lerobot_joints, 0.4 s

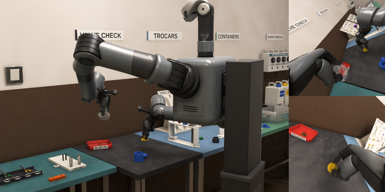R joints 1 37 -32 124 -3 -94 93, 483 -234 89, 11 14 -98, 66 -75 -4, 8, tips 17 29 123, 25 62 125, 6 44 68, -13 41 60. L joints 103 70 -118 112 -11 6 99, 553 22 264, 23 -21 -95, -37 88 -29, 24, tips 16 -26 123, 25 -67 125, 6 -68 124, -14 -43 56. Torso joints 761. Base. Camera -494 1283 574, 54 -83 -15, -84 -54 -1
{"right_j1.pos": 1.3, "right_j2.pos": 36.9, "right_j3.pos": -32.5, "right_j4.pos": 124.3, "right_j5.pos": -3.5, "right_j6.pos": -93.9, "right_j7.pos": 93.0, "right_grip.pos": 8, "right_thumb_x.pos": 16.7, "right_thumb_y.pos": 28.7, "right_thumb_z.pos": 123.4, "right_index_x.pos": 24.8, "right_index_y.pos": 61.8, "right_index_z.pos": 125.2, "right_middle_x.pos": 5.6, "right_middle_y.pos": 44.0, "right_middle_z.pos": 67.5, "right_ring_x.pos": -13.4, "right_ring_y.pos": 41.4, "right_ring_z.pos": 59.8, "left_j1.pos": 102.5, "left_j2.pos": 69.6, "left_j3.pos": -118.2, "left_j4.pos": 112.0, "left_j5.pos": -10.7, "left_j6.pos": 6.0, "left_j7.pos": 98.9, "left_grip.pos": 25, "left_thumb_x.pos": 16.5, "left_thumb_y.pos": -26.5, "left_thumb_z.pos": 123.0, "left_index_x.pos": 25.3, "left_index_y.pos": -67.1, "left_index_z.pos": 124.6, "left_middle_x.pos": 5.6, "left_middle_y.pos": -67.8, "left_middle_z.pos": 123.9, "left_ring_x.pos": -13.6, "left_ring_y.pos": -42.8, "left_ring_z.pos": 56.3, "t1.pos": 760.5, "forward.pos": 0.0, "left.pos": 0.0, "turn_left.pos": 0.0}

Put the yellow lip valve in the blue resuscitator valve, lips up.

{"right_j1.pos": 0.8, "right_j2.pos": 43.5, "right_j3.pos": -38.2, "right_j4.pos": 131.6, "right_j5.pos": 3.7, "right_j6.pos": -80.1, "right_j7.pos": 75.5, "right_grip.pos": 0, "right_thumb_x.pos": 17.9, "right_thumb_y.pos": 34.3, "right_thumb_z.pos": 122.0, "right_index_x.pos": 24.8, "right_index_y.pos": 55.7, "right_index_z.pos": 123.4, "right_middle_x.pos": 5.6, "right_middle_y.pos": 44.0, "right_middle_z.pos": 68.1, "right_ring_x.pos": -13.3, "right_ring_y.pos": 41.4, "right_ring_z.pos": 59.7, "left_j1.pos": 102.3, "left_j2.pos": 69.6, "left_j3.pos": -118.1, "left_j4.pos": 111.9, "left_j5.pos": -10.8, "left_j6.pos": 5.9, "left_j7.pos": 98.8, "left_grip.pos": 10, "left_thumb_x.pos": 19.6, "left_thumb_y.pos": -51.8, "left_thumb_z.pos": 114.9, "left_index_x.pos": 24.4, "left_index_y.pos": -54.2, "left_index_z.pos": 121.1, "left_middle_x.pos": 5.6, "left_middle_y.pos": -54.1, "left_middle_z.pos": 118.8, "left_ring_x.pos": -13.5, "left_ring_y.pos": -42.9, "left_ring_z.pos": 56.4, "t1.pos": 761.7, "forward.pos": 0.0, "left.pos": 0.0, "turn_left.pos": 0.0}
